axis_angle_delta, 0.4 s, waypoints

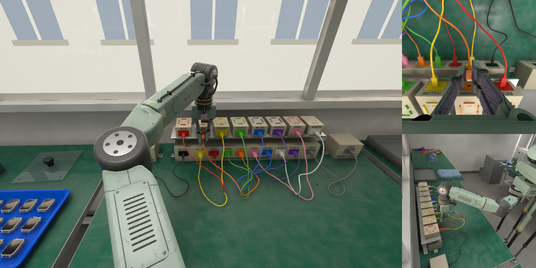R 844 165 161, 6 2 -100, -27 96 0, 12. Base. Camera 243 22 567, 82 21 -54, 25 -97 0

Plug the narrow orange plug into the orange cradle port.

position: 0.4 0.1 0.0; rotation: -0.26 -0.96 0.08 0.1; gripper: 0.0
base: 0.0 0.0 0.0
